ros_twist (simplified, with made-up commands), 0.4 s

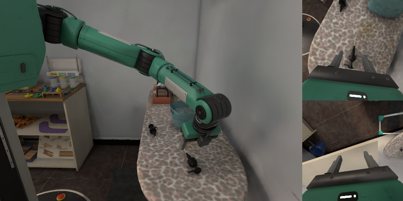R 461 -298 1004, 33 8 -94, -25 97 0, 71. L 635 304 800, -31 37 -88, 77 64 -1, 62. Base. Camera 758 -238 1170, -44 83 -35, 89 46 -1

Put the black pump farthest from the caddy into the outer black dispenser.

right_twist: {linear: {x: 0.000, y: 0.000, z: 0.000}, angular: {x: 0.00, y: 0.00, z: 0.00}}
right_gripper: {position: 0.071}
left_twist: {linear: {x: -0.005, y: 0.003, z: -0.010}, angular: {x: 0.00, y: 0.02, z: -0.02}}
left_gripper: {position: 0.062}
cmd_vel: {linear: {x: 0.000, y: 0.000}, angular: {z: 0.000}}
